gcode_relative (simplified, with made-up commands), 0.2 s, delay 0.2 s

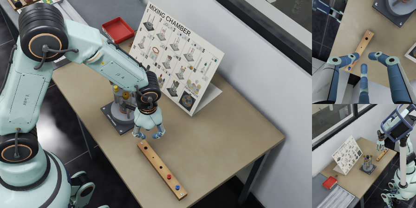R 341 -118 165, 0 1 -100, 100 0 0, 26, tips 0 -21 147, 18 10 146, -18 11 147. Base. Camera -9 -684 1235, 33 49 -81, 82 -57 -1

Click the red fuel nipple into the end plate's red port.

G91 G1 X0.2 Y-44.2 Z-31.7 A0.0 B0.0 C0.0 S26.1
